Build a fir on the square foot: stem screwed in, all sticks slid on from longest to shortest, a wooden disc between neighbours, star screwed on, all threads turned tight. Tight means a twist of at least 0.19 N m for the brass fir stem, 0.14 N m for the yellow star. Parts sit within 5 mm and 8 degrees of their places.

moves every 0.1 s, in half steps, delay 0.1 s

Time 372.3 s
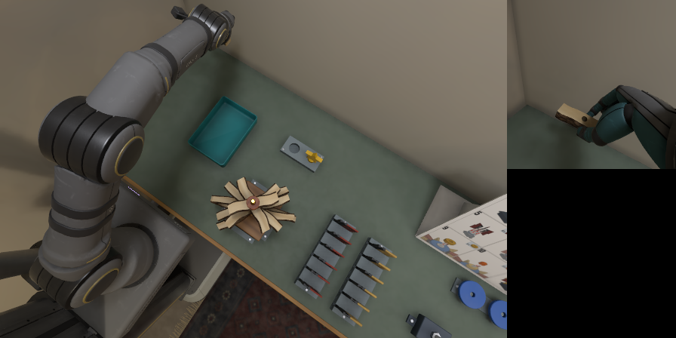C576 R473634380467591525560500580008t513525604i513553605m506538553e450566276

Rt501506498i501494498
R503496495
Rm500500501
hold
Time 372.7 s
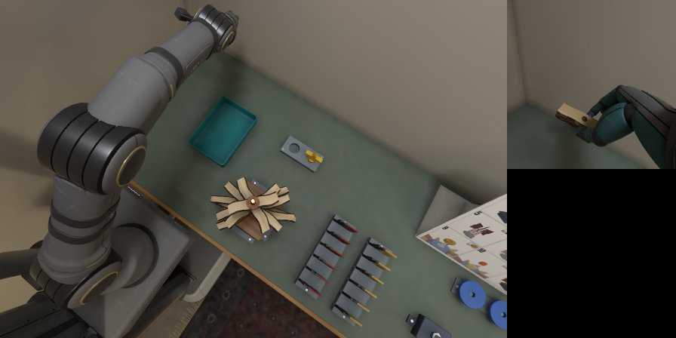C576 R475632377466591525559500581009t513525604i513554605m506538552e451564273

hold
B499497500
B496490500
B491479500
B485468500
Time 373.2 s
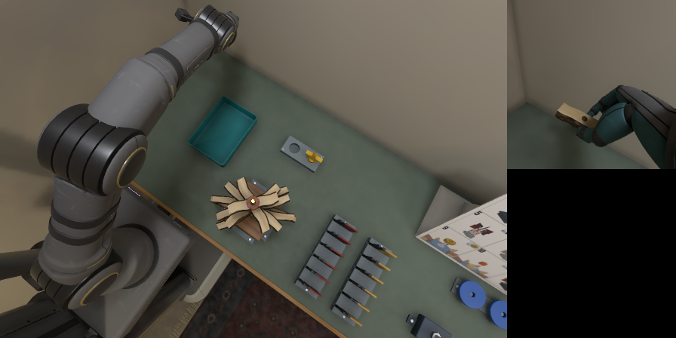C576 R476632376466591525559500581009t513525604i513554605m506538553e452564272

R503498495 B480458500
B477448500
B475442500
Rt500506499 B473439500
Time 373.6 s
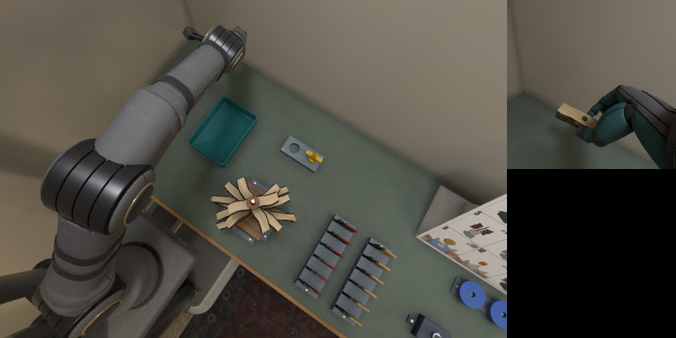C576 R484631361467591524559500581009t513525604i513554605m506538553e462564255

B472438500
B473440500
B474443500
B476447501
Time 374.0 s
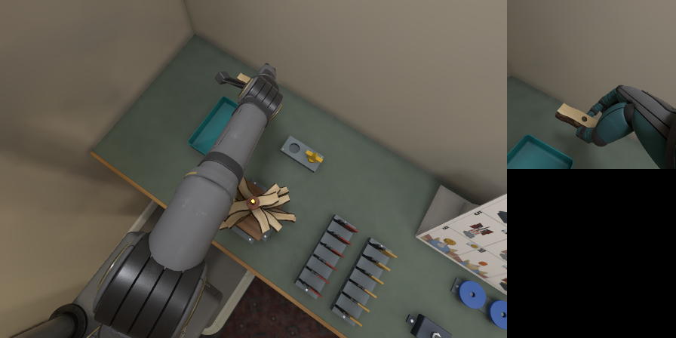C576 R500631336466591525559500581009t513524604i513554605m506538553e477564231

B479453501
B483462500
B488473500
B493484500
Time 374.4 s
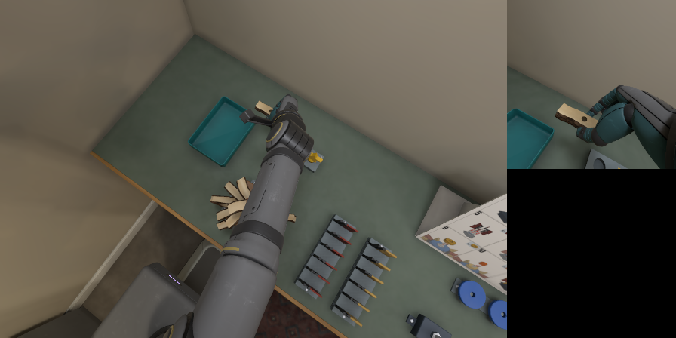C576 R511631317466591525559500581009t513524604i513554605m506538553e488564213

hold
hold
hold
hold
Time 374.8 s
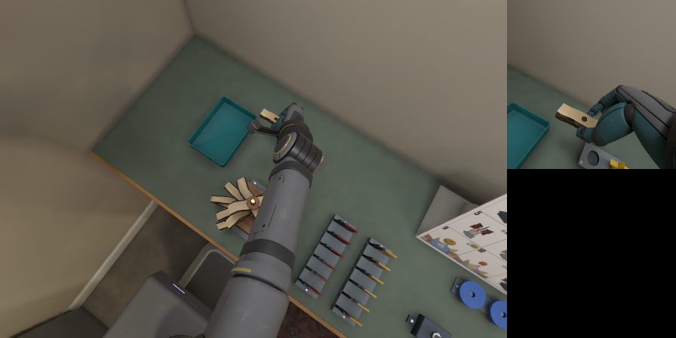C576 R513631314466591525559500581009t513524604i513554605m506538553e491564209

hold
hold
hold
R499490480500496500500
R496476462500492500500
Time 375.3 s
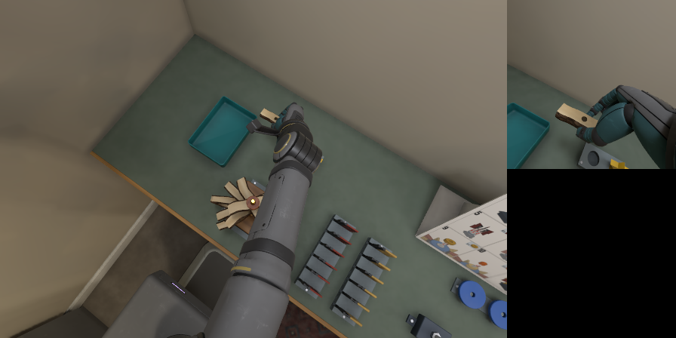C576 R513631314466591525559500581009t513524604i513554605m506538553e491564209

R493456434500486500500
R490442413502482501500
R487432394502478501500t501508498
R483424382499476502500t502510498i501491498
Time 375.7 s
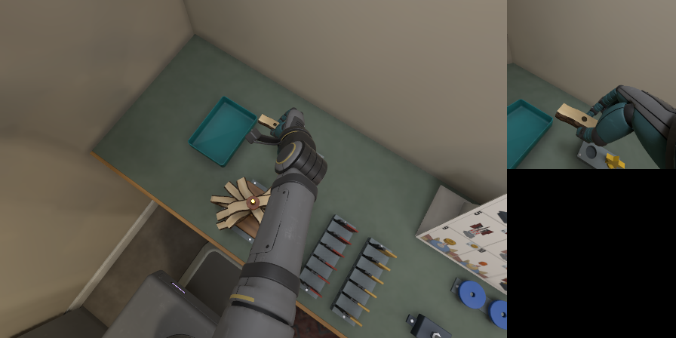C576 R511626307465591523554499584009t513524604i513554605m506538553e491558202

R482420377499474502500t502511497i501490497
R481418374499472502500t502512496i502488496m500500499
R481420374499472502500t501513496i502486496
R480422375499472502500t501515495i502485495
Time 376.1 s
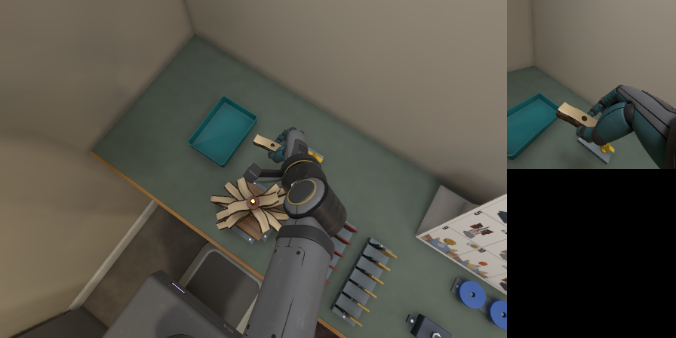C576 R509613289462591519543499590008t514525604i513554605m506538553e486549186

R481426385499474502500
R484434399499476502500
R489450421499482502500
R492466442499486502500
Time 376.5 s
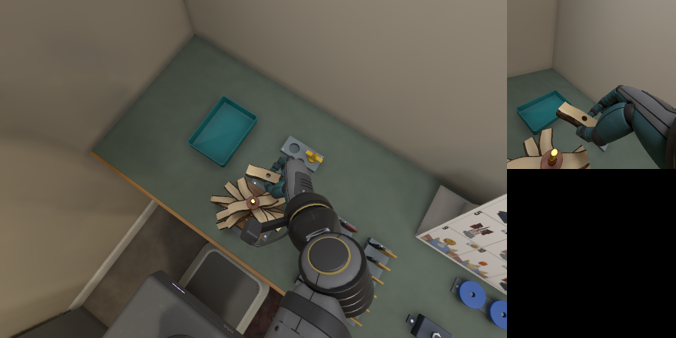C576 R505601271460591514531499595008t514525604i513553605m506538552e473543178

R496480466
hold
Rt500510497i502490497
Rt499505498i501494498
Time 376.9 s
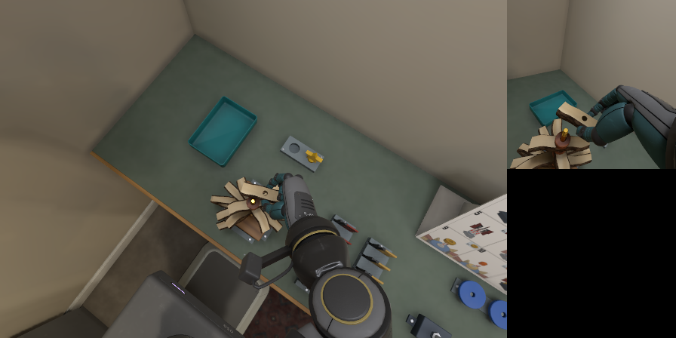C576 R504596264459590512526499597008t514525604i513553605m506538552e467542177

R504502498
Rm500500501
Rt501507499
hold
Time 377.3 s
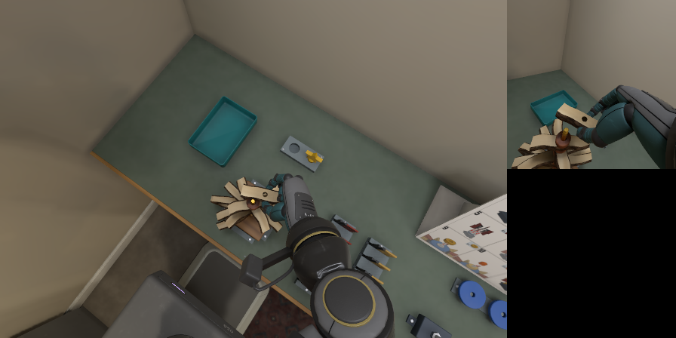C576 R504596264459590511525499597009t513524604i513553605m506538553e467542176

hold
hold
hold
R506506499
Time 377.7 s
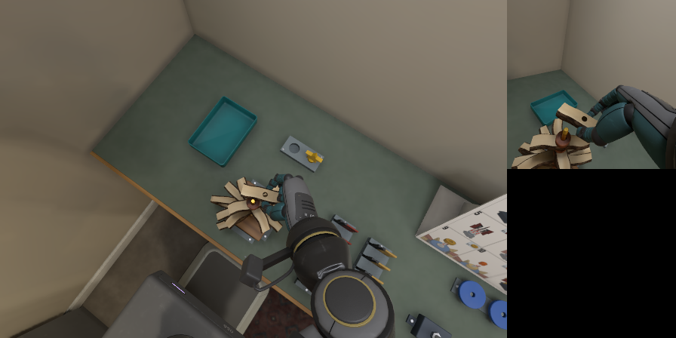C576 R504596264459590511525499597009t513524604i513554605m506538553e467542176

hold
hold
hold
hold
R493502496
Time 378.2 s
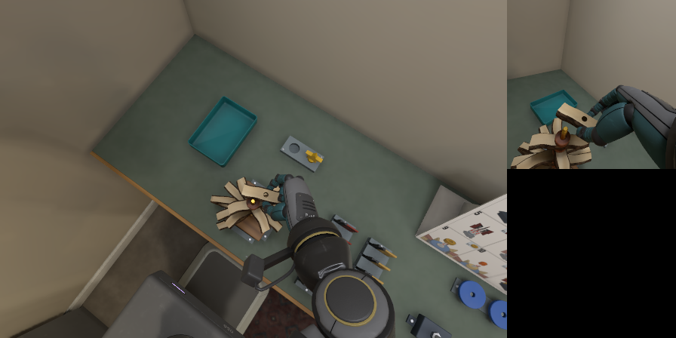C576 R504597263459590511525499597009t513524604i513554605m506538553e468542176

R484502492
R476504489
R475506487
R480508490
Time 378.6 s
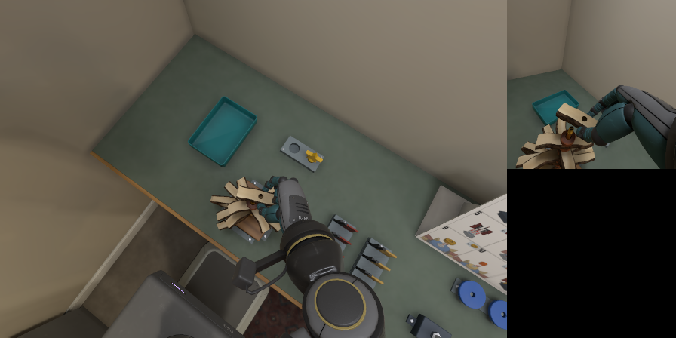C576 R502597263459590512525499597009t513524604i513554605m506538553e465542176

R487510491
R493512496
R499514497
R501514498
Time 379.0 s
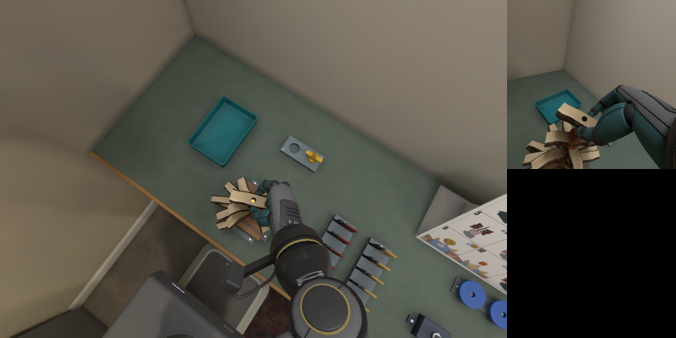C576 R499598261459590512525499597009t513524604i513554605m506538553e461541176

R503514499
hold
hold
hold
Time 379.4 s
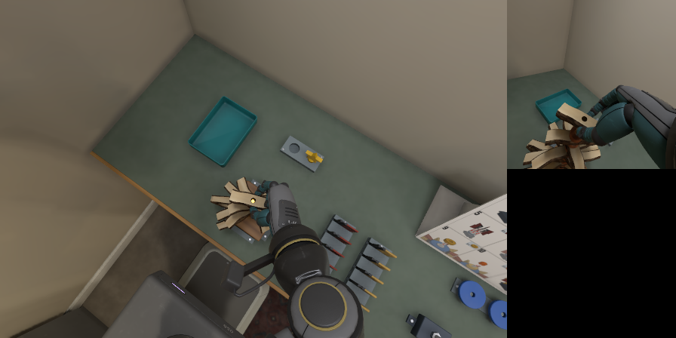C576 R499600261459590511525499597009t513524604i513554605m506538553e461541176

hold
R503510499
R503516499
R503520499
R503520499
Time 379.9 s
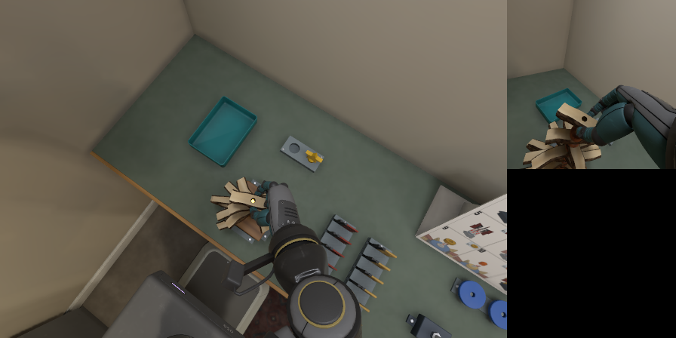C576 R499601261459590511525499597009t513524604i513554605m506538553e462541176

R503516499t499507498
hold
hold
Rt499509498i501491498
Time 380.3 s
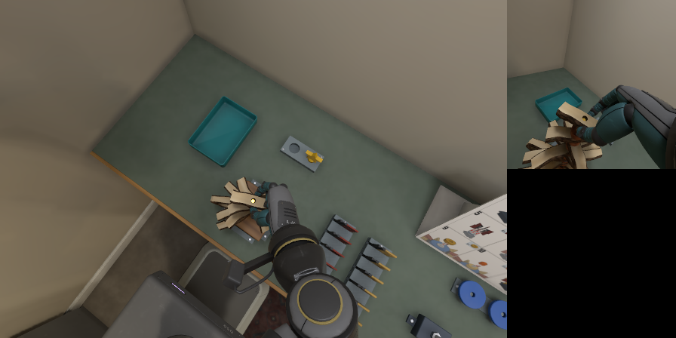C576 R499602261459590512525499597009t513525604i513554605m506538553e462541176

Rt500507498i501493498
Ri501494499
hold
R504510498
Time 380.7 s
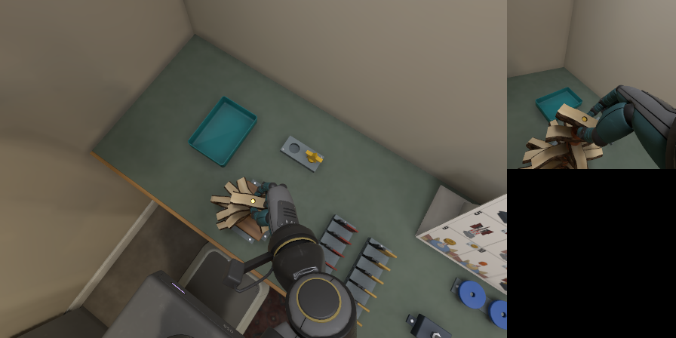C576 R499603262459590511525499597009t512525604i513554605m506538553e463541176

R503518499i501493498
R503522499
R503518499t501504499i501495499
Rt500502500i500498500
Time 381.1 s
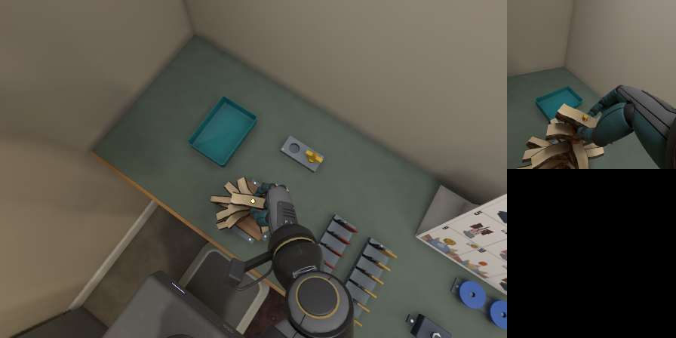C576 R499605261459590511525499597009t512525604i513554605m506538553e463542176

Rt500499500i500501500
Ri500502500
Rt500498500i500502500
Rt500498500i500503500
